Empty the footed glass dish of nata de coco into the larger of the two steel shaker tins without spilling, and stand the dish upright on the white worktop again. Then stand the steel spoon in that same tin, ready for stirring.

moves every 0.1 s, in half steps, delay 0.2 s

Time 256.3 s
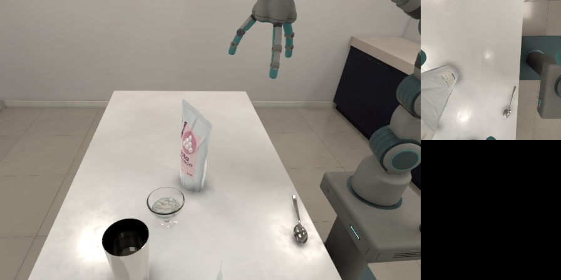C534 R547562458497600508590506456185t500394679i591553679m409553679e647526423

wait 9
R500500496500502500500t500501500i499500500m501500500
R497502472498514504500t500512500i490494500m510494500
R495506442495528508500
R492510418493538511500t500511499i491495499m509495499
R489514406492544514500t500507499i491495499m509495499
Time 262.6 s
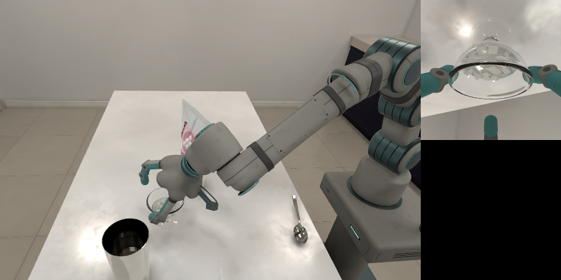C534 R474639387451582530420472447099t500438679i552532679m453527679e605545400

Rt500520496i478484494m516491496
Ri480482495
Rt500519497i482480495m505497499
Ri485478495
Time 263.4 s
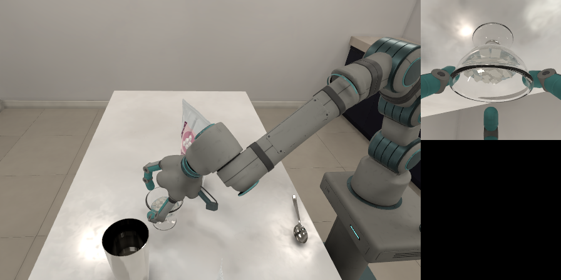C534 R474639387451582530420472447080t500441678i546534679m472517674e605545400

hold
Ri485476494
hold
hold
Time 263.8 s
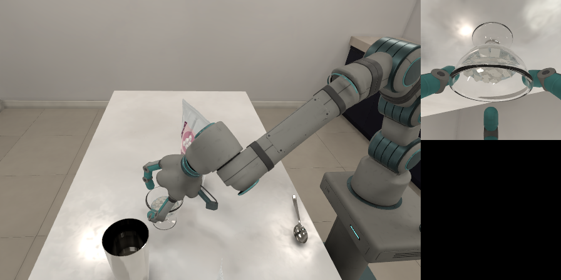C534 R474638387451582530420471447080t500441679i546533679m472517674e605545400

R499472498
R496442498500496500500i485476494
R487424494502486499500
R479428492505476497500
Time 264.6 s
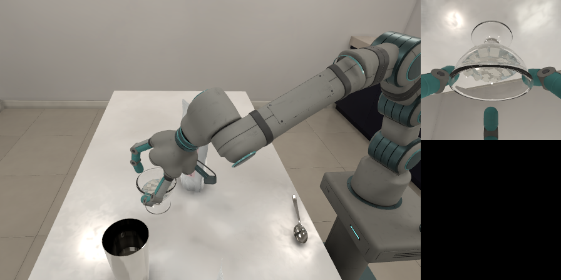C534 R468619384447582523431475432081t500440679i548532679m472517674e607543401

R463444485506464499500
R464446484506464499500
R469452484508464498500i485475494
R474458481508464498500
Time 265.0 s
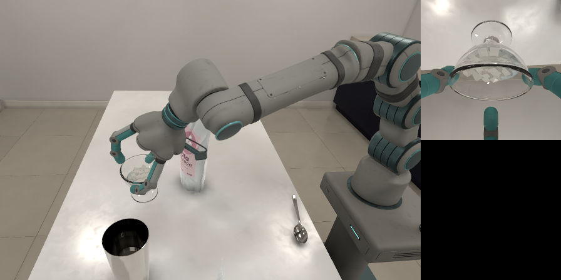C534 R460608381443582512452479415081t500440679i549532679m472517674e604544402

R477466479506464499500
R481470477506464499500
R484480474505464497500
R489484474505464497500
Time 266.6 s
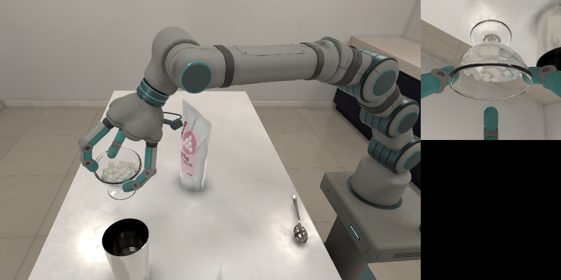C534 R452598366448584485514492401082t500440679i550531679m472517674e593552399

hold
hold
hold
hold
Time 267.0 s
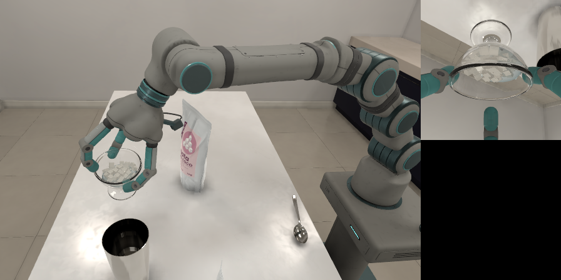C534 R452598367448584485514492401082t500440679i550531679m472517674e593552400

hold
hold
hold
hold
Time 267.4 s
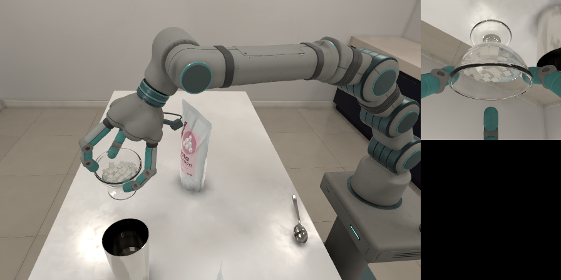C534 R452598367448584485514492401082t500440679i550531679m472517674e593552400

hold
hold
hold
hold
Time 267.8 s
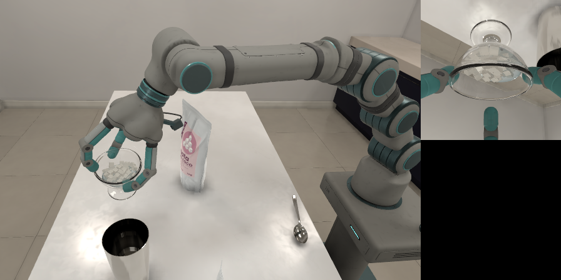C534 R452598367448584485514492401082t500440679i550531679m472517674e593552400

hold
hold
hold
hold
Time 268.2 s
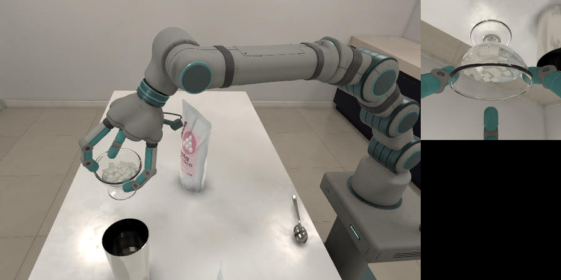C534 R452598367448584485514492401082t500440679i550531679m472517674e593552400

hold
hold
hold
hold
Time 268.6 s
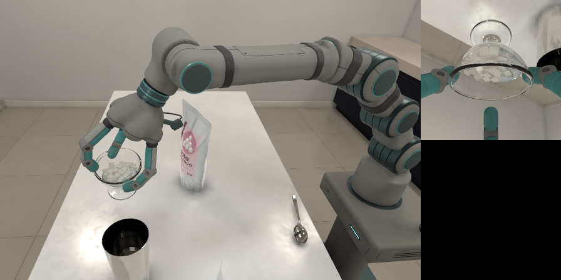C534 R452598367448584485514492401082t500440679i550531679m472517674e593552400

hold
hold
hold
hold
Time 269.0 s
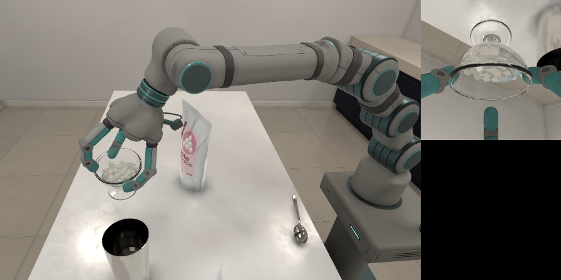C534 R452598367448584485514492401082t500440679i550531679m472517674e593552400

hold
hold
hold
hold
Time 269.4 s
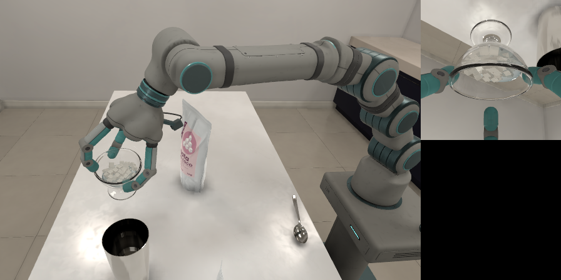C534 R452598367448584485514492401082t500440679i550531679m472517674e593552400

hold
hold
hold
hold
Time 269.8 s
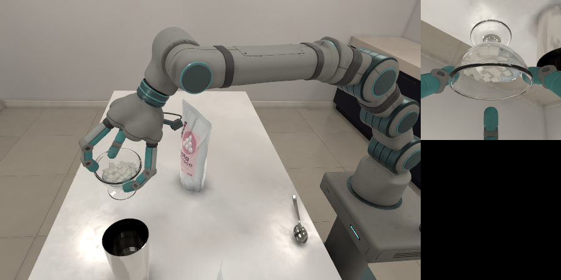C534 R452598367448584485514492401082t500440679i550531679m472517674e593552400

hold
hold
hold
hold
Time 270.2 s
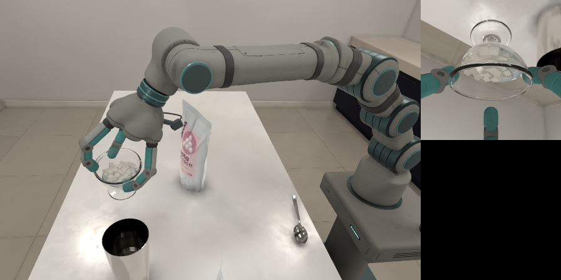C534 R452598367448584485514492401082t500440679i550531679m472517674e593552400

hold
hold
hold
hold
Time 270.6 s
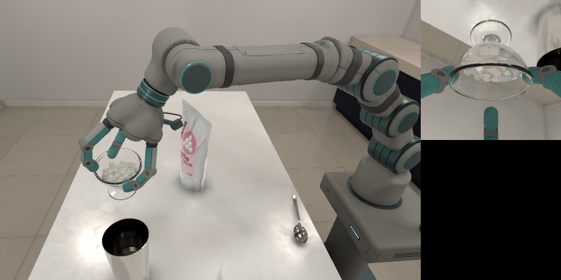C534 R452598367448584485514492401082t500440679i550531679m472517674e593552400

R491496485502488499500
R483496468503478498500
R484500458505470497500
R491504454506464499500
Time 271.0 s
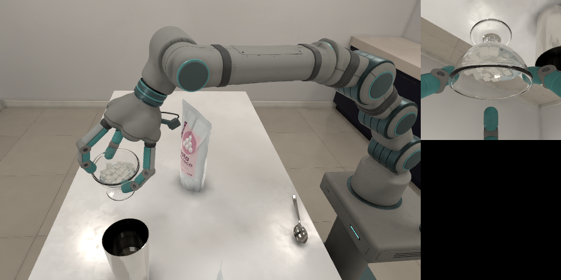C534 R451598364449585483520493402082t500440679i550531679m472517674e591553399

R509520457508462498500
R527532460508464498500
R533530466512468500500
R531522469519472505500
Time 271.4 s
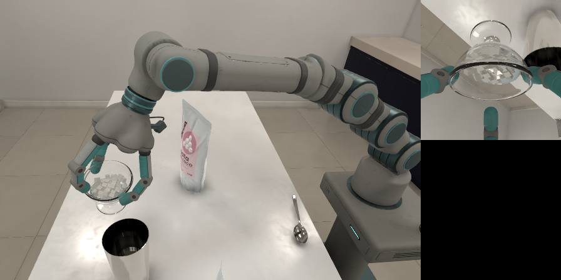C534 R451601354457587475545497411082t500440679i550531679m472517674e583563395

R520512471525476510500
R512504474530482514500
R508498479531486516500
R507498481530486519500
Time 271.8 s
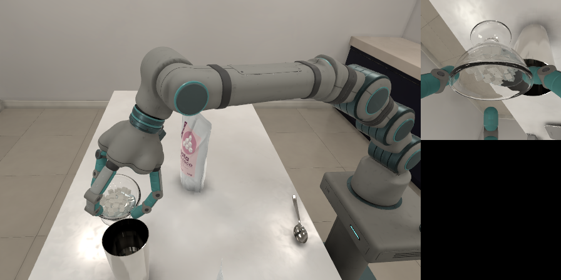C534 R456606348457588480561513422082t500440679i550531679m472517674e588560393

R505496485529486520500
R505498485529484520500
R506498487529486520500
R507500489530486522500t500519496i476484493m501500500
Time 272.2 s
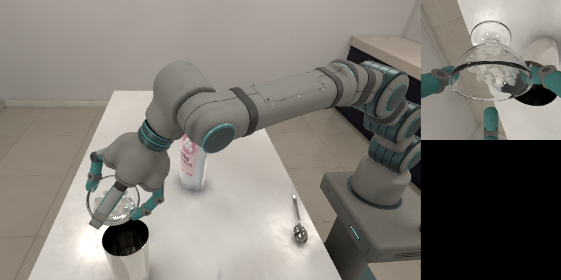C534 R457606345446584494566537435082t500440679i550531679m472517674e594556389

R505502490528486523500
R505500490526486524500
R507500489525484525500t500518497m501499500
R508502490526484526500
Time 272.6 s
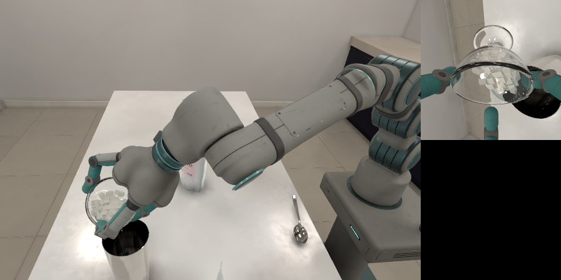C534 R458606342434575504565560453079t500443678i544537679m472517674e600552388

R507504493526486526500
R506504491523486526500
R507502493520486525500t500518496i483476494m501499500
R509504495519486523500
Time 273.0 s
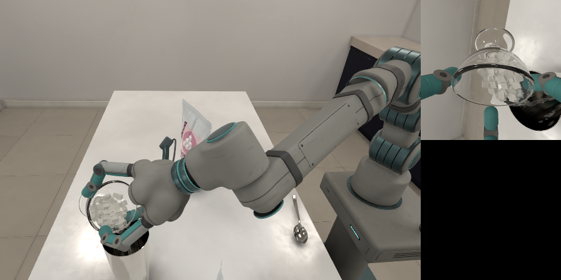C534 R459606341420560509556578473077t500444679i542538678m473516674e606548390

R507504496515488521500
R506504494514488519500
R506504494514490519500e503496512
R505504497514490519500
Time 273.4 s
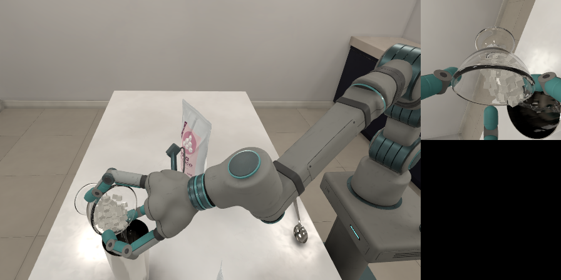C534 R460607339411545507544589488077t500444678i542538678m473516674e609547393

R505504497513490520500
R508504498513488520500
R509506495513488520500
R507502496511490521500
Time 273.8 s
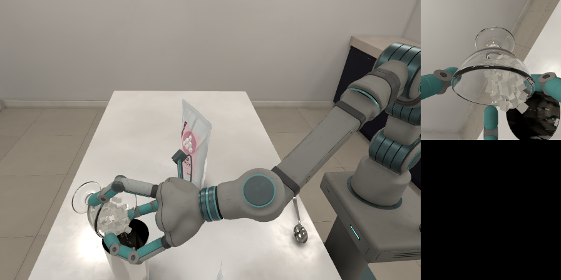C534 R461608338405531505531595501077t500444678i542538678m473516674e610547395

R508502498511490521500
R508500498511488521500
R508500498510488520500
R508500498510490520500
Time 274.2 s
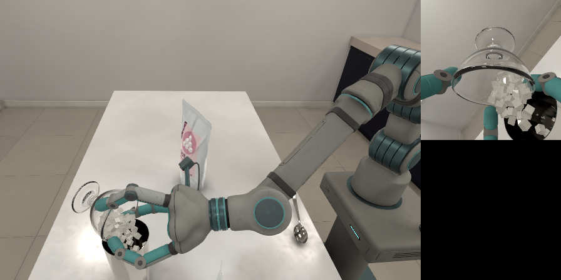C534 R463608337401516499515598511077t500444678i542538678m473516674e609549397

R508496498511490521500
R508498498511490521500
R506498499507492519500
R506498499505492516500
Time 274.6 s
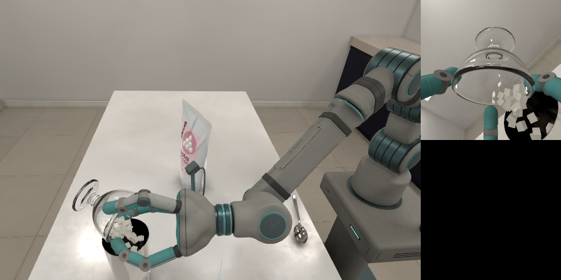C534 R465607336400501492499598519077t500444678i542538678m473515674e608550398

hold
R500498500502498503500
hold
hold
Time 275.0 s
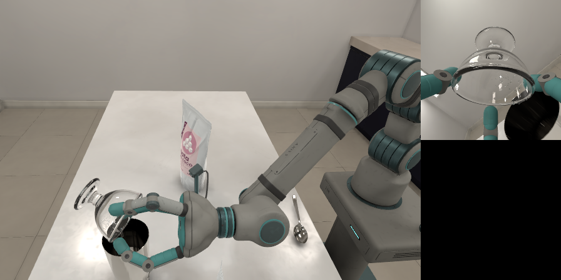C534 R466607335401492487490597522077t500444678i542538678m473515674e607552399

hold
hold
hold
hold
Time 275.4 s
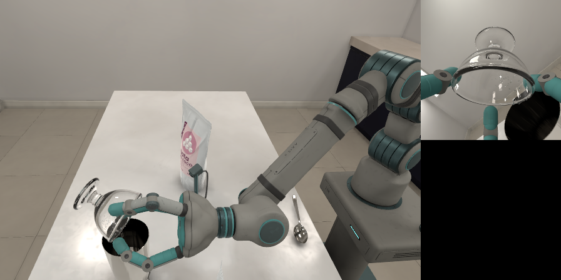C534 R466607335401492487489597522077t500444678i542538678m473515674e606552399

hold
hold
R497496502495504491500
R493494504491510482500
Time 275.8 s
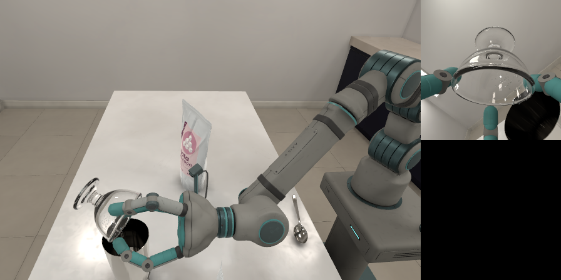C534 R466607335401492487489597522077t500444678i542538678m473515674e606552399

R490490504487514475500
R490494504487514471500
R489490505486514469500
R489490505486516469500
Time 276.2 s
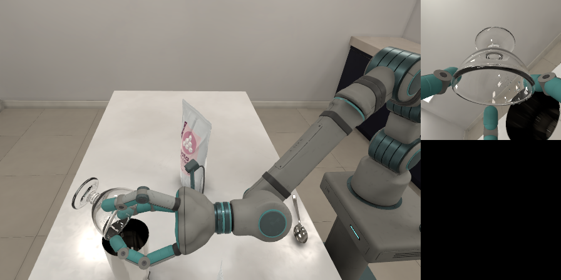C534 R464606336400506495505599515077t500444678i542538678m473515674e608550398

R489488505484516470500
R489486505484516470500
R489484505482516471500
R490482506482516471500
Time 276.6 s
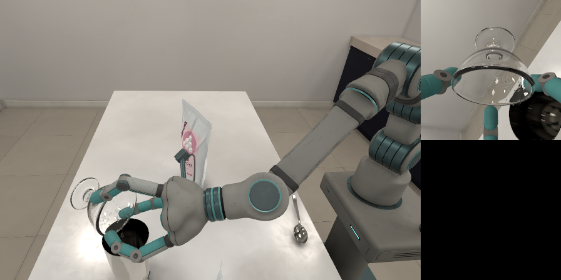C534 R461605338404529503529596501077t500444678i542538678m473515674e610547396

R488484512480518475500
R485486518477520479500
R482498528476522484500
R476506534476526491500
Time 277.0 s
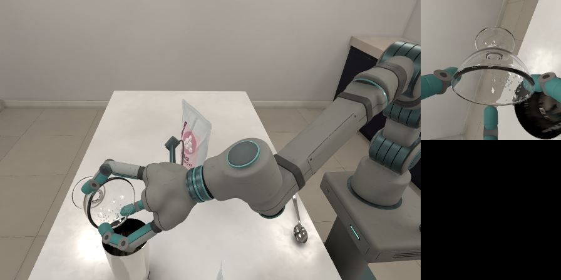C534 R459603340413548508546587482077t500444678i542538678m473515674e609545393

R471514541476528496500
R471514541476528499500
R474512542475530501500
R477512540475530501500
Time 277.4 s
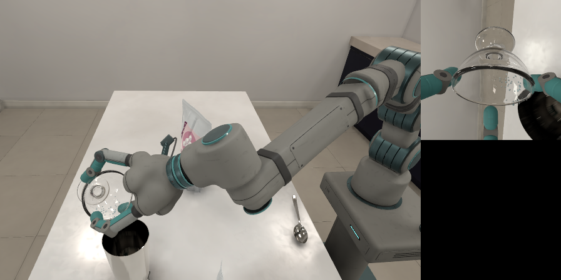C534 R453605348418556514546578457077t500444678i542538678m473515674e605548391

R481510538476528499500
R483506534476528499500
R487506532476528499500
R491504531476528499500
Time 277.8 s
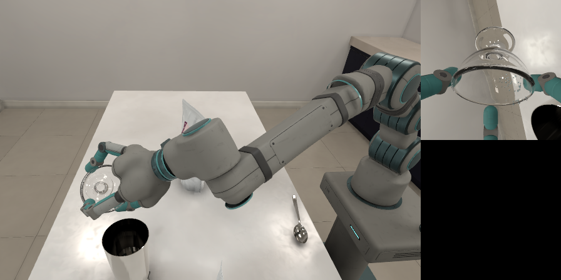C534 R449608357423560520535566434076t500444678i542538678m473515674e600551391

R495502529476528499500
R495500526477528500500
R496500528476528499500
R495500529476528499500
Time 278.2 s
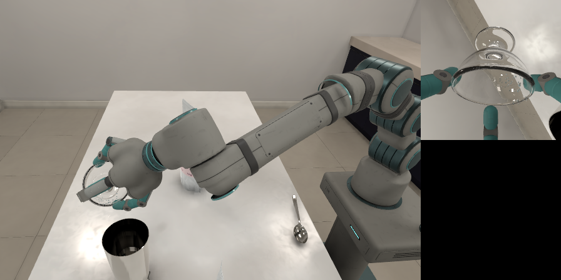C534 R447609364428565524519551416076t500444679i542538678m473515674e597554391

R495502529476528499500
R499504529477528498500
R505502527476528499500
R511510526476528499500
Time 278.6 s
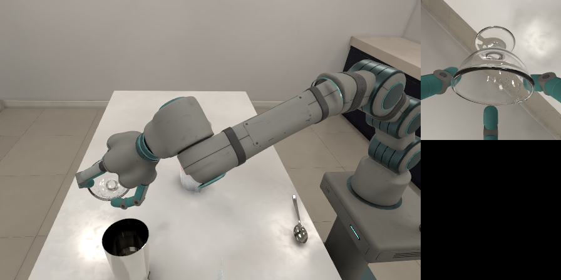C534 R446610370434571526500534406076t500444679i542538678m473515674e593556391

R518514526476528499500
R527518525476528499500
R536522525476528499500
R544526522475528497500
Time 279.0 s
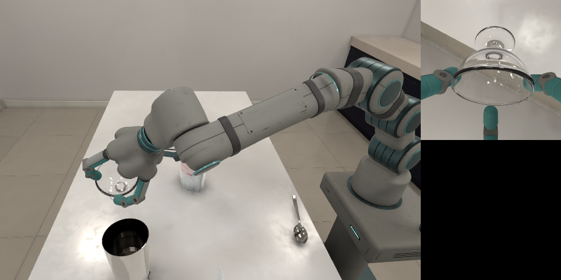C534 R449613376440576525480516403076t500444679i542538678m473515674e593555393

R553530521475526497500
R559532523476526499500
R561536523476528499500
R562538521476528496500
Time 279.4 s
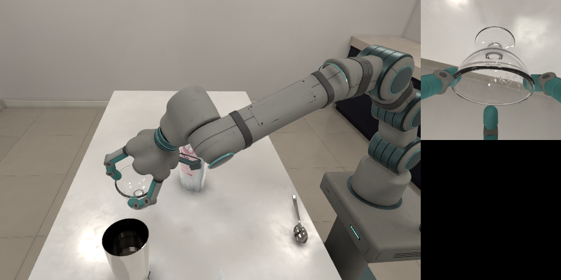C534 R460620380446581521460497408076t500444679i542538678m473515674e599549398

R558546518479524496500
R547552516482520497500
R529558508489512497500
R509554504
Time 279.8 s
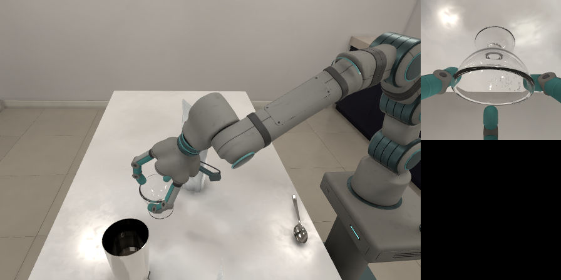C534 R473629385450585517443483419076t500444679i542538678m473515674e607543402

R501542502499500498500
R500526500t500514498i485486496
R500512500t500505499i496494499
Rt500499500i501500500m499500502
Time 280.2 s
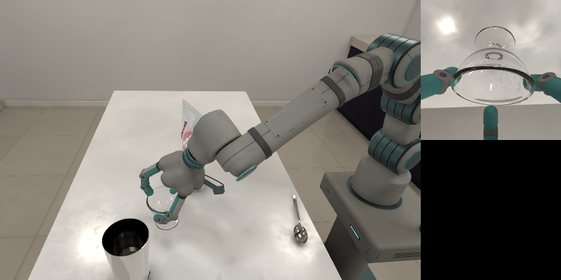C534 R475640385451586516440480422076t500444679i542538678m473515674e607544403

Rt500496500i504500500m497502503
Rt500495500i506501500m495503503
Rt500483500i517504500m469518505
Ri518499500m460524502
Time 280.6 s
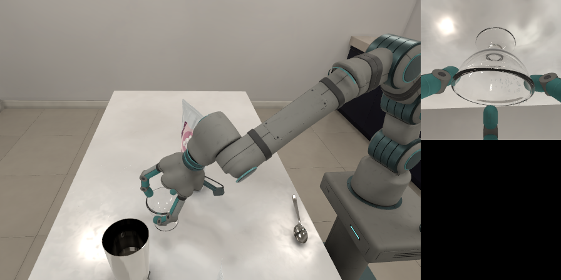C534 R475640385451586516440480422080t500441679i543540678m472515675e607544403

R500500500t500491500i514497500m461523500
Ri507495500m485509499
Rm499500500
Rt500501500m505497500
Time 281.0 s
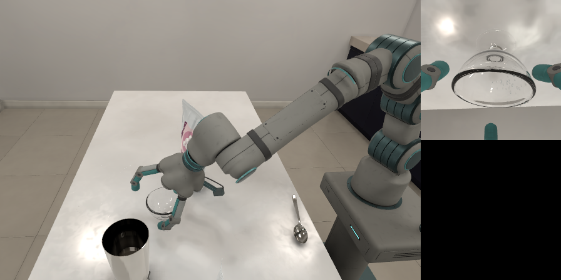C534 R475641385452586516440481422129t500426679i561539678m434538679e607544403

Ri501499500m504498500
Rm502499500
hold
hold
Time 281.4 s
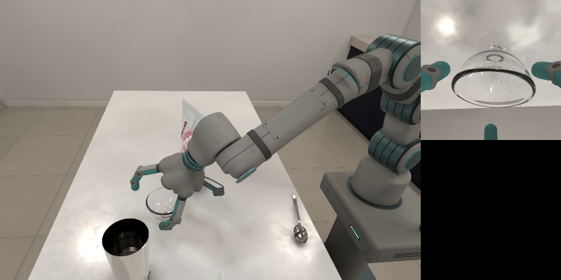C534 R475641385452586516440481422126t500427679i562537678m437536678e607544403

R527488490
R555474483
R570452476497506499500
R576446474496516498500t500505500i494497500m506497500
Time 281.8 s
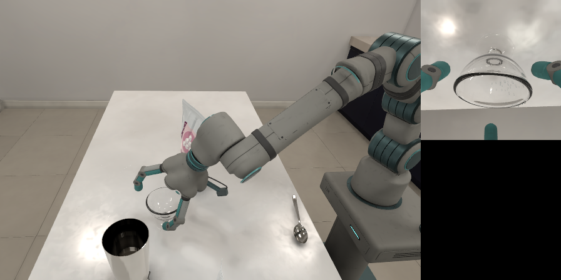C534 R479639384451586516440481422125t500427679i562536678m437536679e609543403

R583464467491532494500t500511500i489494500m511494500
R592496467488546488500t500511500i489494500m511494500
R598514472487552487500t500512500i490494500m510494500
R602516482485554488500t500511500i490494500m510494500
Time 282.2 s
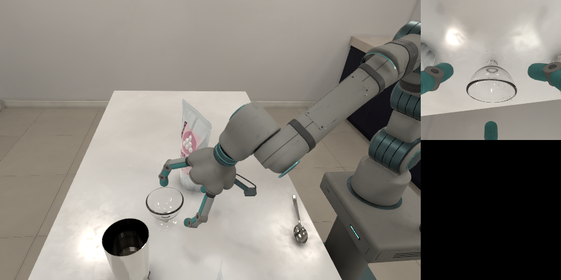C534 R496631378456588519428478434110t500434679i556533678m444533679e621537405

R604516497485548488500t500512500i490494500m510494500
R606516512485540488500t500512499i490494499m510494499
R606516524485536488500t500512494i490494494m510494494
R606514531484534489500t500512489i490494490m510494489
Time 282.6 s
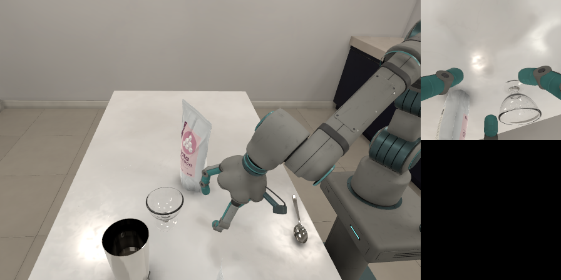C534 R519635376471593523408479467083t500449679i544526679m456526679e628535406

R605514537484530489500t500511486i488493484m512493484
R601516541485528488500t500511488i490494488m510494488e559482546
R598516548486526485500t500510492i491495492m509495492
R595516554484524486500i498499498m502499498
